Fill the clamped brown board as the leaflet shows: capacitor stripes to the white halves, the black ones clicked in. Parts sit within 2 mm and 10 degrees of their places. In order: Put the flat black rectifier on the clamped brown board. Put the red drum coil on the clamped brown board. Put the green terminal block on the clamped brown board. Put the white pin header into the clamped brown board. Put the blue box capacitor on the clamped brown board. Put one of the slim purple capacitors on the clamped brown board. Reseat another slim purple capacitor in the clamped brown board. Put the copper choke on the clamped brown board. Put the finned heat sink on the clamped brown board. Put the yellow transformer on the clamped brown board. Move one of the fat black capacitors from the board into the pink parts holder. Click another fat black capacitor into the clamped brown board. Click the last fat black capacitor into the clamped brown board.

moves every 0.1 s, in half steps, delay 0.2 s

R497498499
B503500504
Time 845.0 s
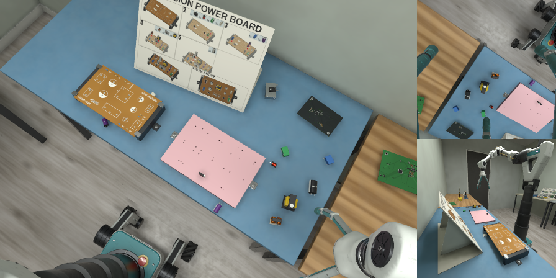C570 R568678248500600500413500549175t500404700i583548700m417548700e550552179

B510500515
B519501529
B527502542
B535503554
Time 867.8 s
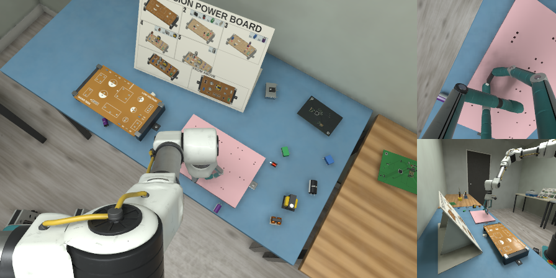C570 R503737306500600500556500583046t500553654i516509700m485508700e476595249

R496466497
R496468497
R496476497
R497486499
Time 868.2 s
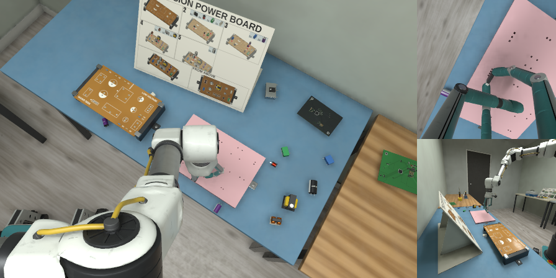C570 R502732306500600500556500583046t500553654i516509700m485508700e476592246

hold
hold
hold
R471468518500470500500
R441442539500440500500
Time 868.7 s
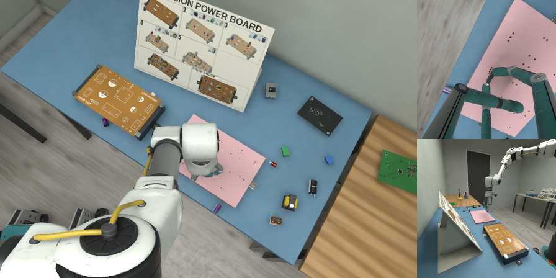C570 R502730306500600500556500583046t500553654i516509700m485508700e476591246

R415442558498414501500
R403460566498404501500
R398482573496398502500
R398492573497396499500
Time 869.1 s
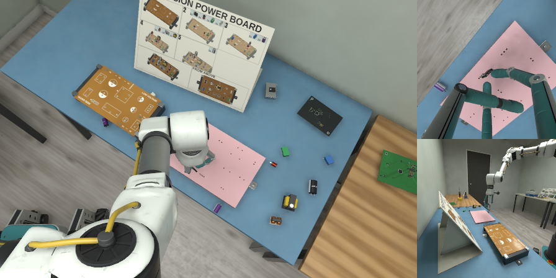C570 R493723313500600500524500597039t500553654i509508699m491508698e476590245

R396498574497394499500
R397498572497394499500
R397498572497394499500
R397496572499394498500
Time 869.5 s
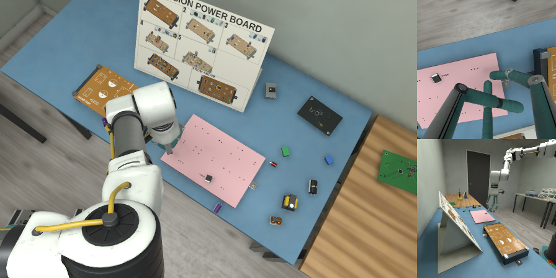C570 R475722326501600498461502592038t500553654i509508699m492508698e476596253

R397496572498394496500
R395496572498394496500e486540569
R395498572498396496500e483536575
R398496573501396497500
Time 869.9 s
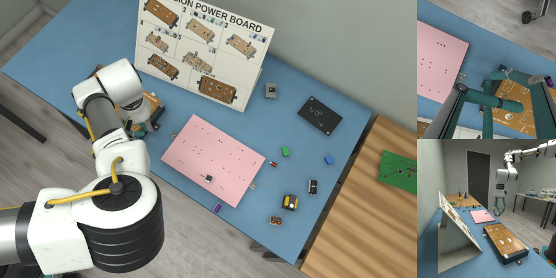C570 R457722339504600498413504550038t500553654i509508699m492508698e474604265

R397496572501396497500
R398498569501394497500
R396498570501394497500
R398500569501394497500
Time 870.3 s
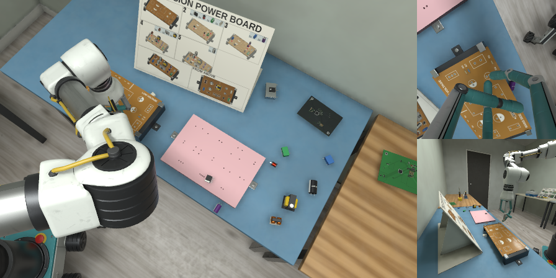C570 R439722352506600501401506489038t500553654i509508699m492508698e470611278

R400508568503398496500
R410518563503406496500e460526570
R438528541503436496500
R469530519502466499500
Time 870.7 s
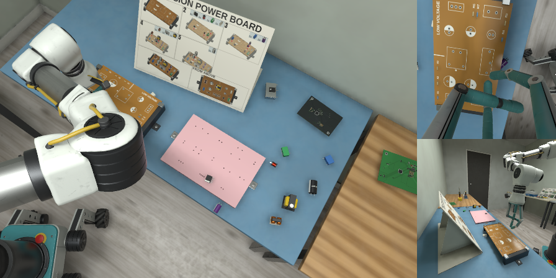C570 R422723365506600505427507432038t500553654i509508699m492508698e463617292

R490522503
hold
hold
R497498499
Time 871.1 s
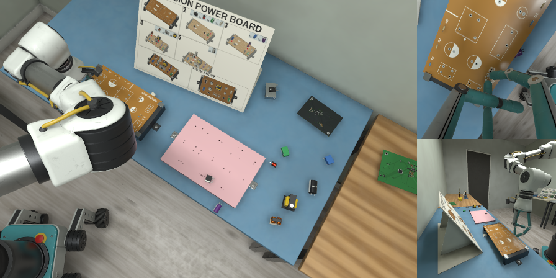C570 R416727369505600506444508418038t500553654i509508699m492508698e461618295

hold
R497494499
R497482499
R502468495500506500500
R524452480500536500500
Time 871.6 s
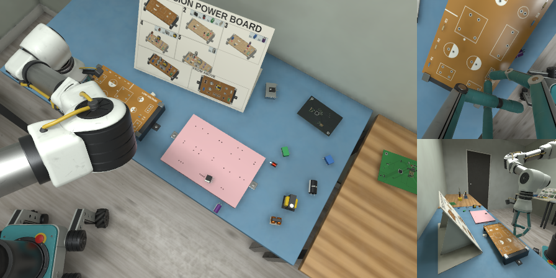C570 R416728369505600507444508418038t500553654i509508699m492508698e461618295

R549446463498570501500
R565454451498594501500
R572470448499604503500
R574486447499608503500
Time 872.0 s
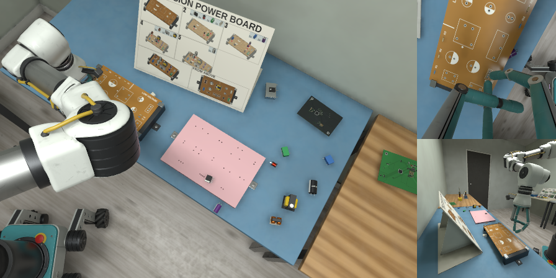C570 R422720366506600505424508435038t500553654i509508699m492508698e465614289

R574492447499608503500
R574496447498608501500e522474449
R574496447498608501500e521470450
R574498447501608502500
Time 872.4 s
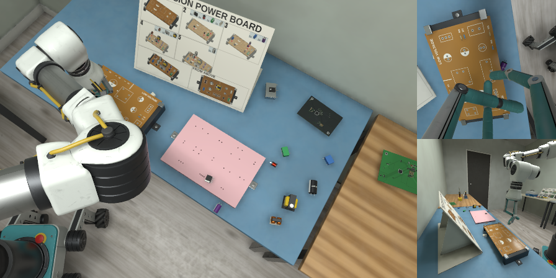C570 R435718356506600501400506494038t500553654i509508699m492508698e470610279

R576498446501608502500
R575498444501608502500
R576496446501608502500
R576496446501608502500
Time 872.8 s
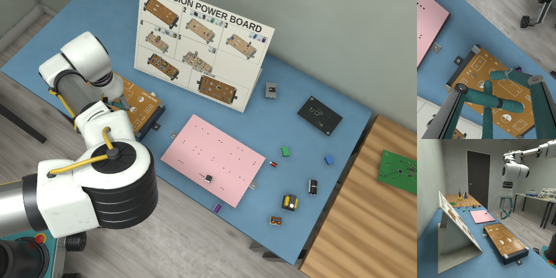C570 R448718347504600497418505556038t500553654i509508699m492508698e473605269

R576496446503608501500
R575498444502608499500
R573496445502608499500
R573496445502608499500
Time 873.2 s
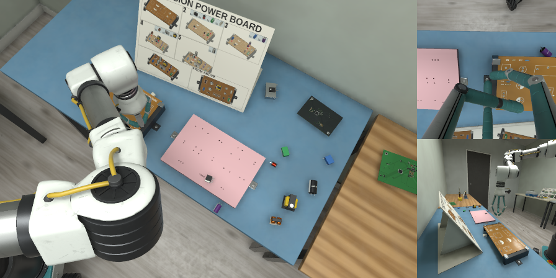C570 R462718338501600496469504595038t500553654i509508699m492508698e475600259

R575496444503608501500
R575498444502608499500
R574498442502608499500
R573496445502608499500
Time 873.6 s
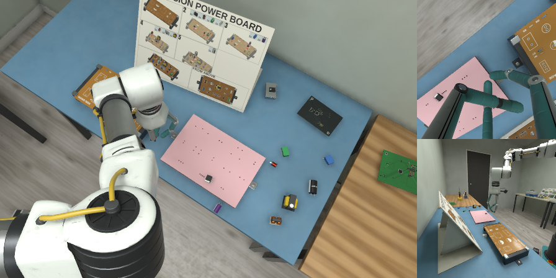C570 R475718328499600498534503594038t500553654i509508699m492508698e476594251

R573496445502606499500e501484464
R573496445501606497500e499488470
R573498445501608497500e499492470
R574502442501608497500e499490483
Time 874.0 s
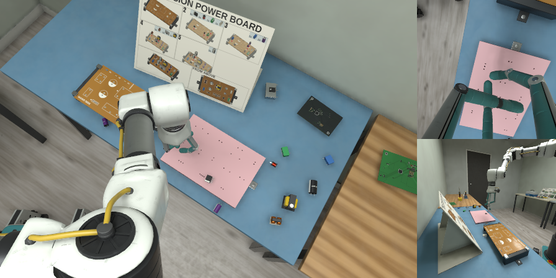C570 R489718319498600499584502554038t500553654i509508699m492508698e476590245

R573508445501608497500e499494489
R570524447499602498500e500502504
R562536453499592498500e502516514
R542532467499564498500
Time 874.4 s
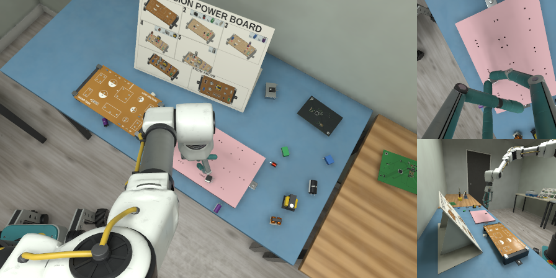C570 R502719310499600500600501491038t500553654i509508699m492508698e476588241

hold
hold
hold
hold
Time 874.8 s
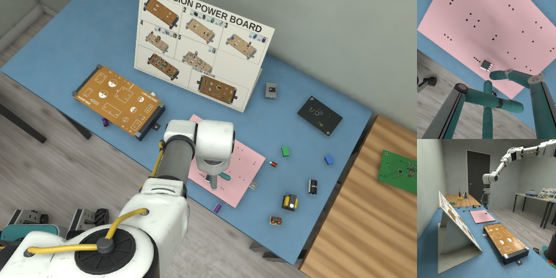C570 R510724305500600500590500457038t500553654i509508699m492508698e476590243

hold
Rt500499501
Rt500484518i510506504m490506504
Rt500446543i535519507m465519508
Rt500397548i559532504m441532505
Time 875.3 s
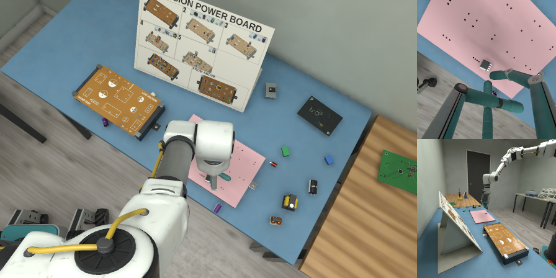C570 R510724305500600500590500457038t500553655i509508699m492508698e476590242

Rt500377525i561533497m438533497
Rt500417503i541522493m458522493
Rt500454492
hold
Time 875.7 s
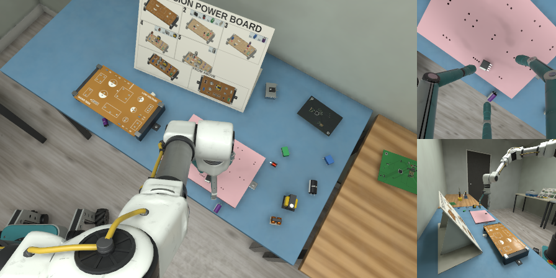C570 R510724305500600500590500457147t500430706i573543703m427543703e476590243

hold
Rt500503500i498499500m502499500
Rt500510500i493496500m507496500
Rt500512500i489494500m510494500
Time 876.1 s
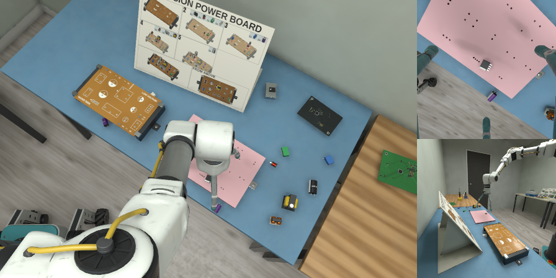C570 R510724305500600500590500457175t500404699i583548699m417548699e476590243

Rt500511500i490494500m510494500
Rt500512500i490494500m510494500
Rt500512500i490494500m510494500
Rt500511500i490494500m510495500
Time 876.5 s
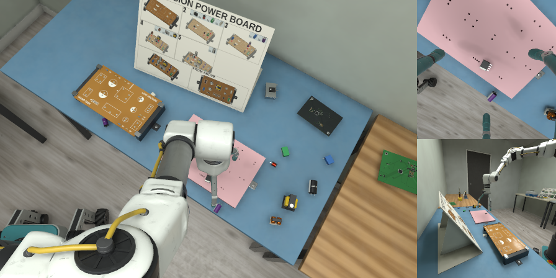C570 R510724305500600500590500457151t500419700i571541700m429541700e476590243

Rt500512500i490494500m510494500
Rt500512500i490494500m510494500
Rt500512500i490494500m510494500
Rt500512500i490494500m510494500
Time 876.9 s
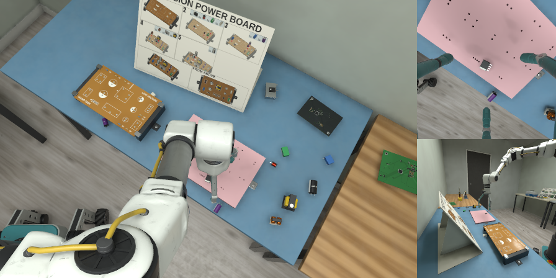C570 R510724305500600500590500457121t500435700i558533700m441534700e476590243

Rt500512500i490494500m510494500
Rt500512500i490494500m510494500
Rt500512492i490494499m510494500
Rt500512481i490494489m510494491
